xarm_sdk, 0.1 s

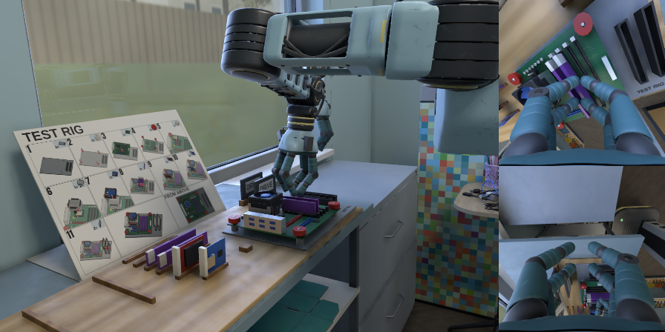R 503 -265 135, 0 13 -99, -100 2 0, 17, tips 19 -17 131, 19 16 132, -19 17 131, -19 -17 131. L 427 -5 86, 7 13 -99, -52 -84 -15, 0, tips 19 5 131, 19 -11 131, -19 -12 130, -19 6 131. Base. Camera -5 783 342, 56 -80 -22, -82 -56 -5
right.set_servo_cartesian([503.5, -264.7, 134.7, 179.8, 7.8, -91.4])
right.set_gripper_position(130)
right.move_thumb(18.5, -17.0, 130.6)
right.move_index(18.6, 16.4, 131.6)
right.move_middle(-18.6, 17.2, 131.2)
right.move_ring(-18.6, -17.0, 131.3)
left.set_servo_cartesian([426.9, -5.5, 86.2, -171.4, 0.4, -31.9])
left.set_gripper_position(2)
left.move_thumb(18.7, 5.5, 130.9)
left.move_index(18.6, -10.9, 130.6)
left.move_middle(-18.6, -11.9, 130.4)
left.move_ring(-18.6, 5.7, 130.8)
base.move(0.0, 0.0, 0.0)

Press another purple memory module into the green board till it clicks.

right.set_servo_cartesian([503.5, -264.7, 134.6, 179.8, 7.7, -91.4])
right.set_gripper_position(128)
right.move_thumb(18.4, -16.4, 131.5)
right.move_index(18.6, 16.0, 130.9)
right.move_middle(-18.6, 17.6, 131.3)
left.set_servo_cartesian([427.1, -8.3, 85.6, -175.2, 0.1, -57.9])
left.set_gripper_position(0)
left.move_thumb(18.7, 2.2, 129.3)
left.move_index(18.6, -0.9, 127.6)
left.move_middle(-18.6, -2.9, 127.4)
left.move_ring(-18.6, -1.3, 127.8)
base.move(0.0, 0.1, 0.0)
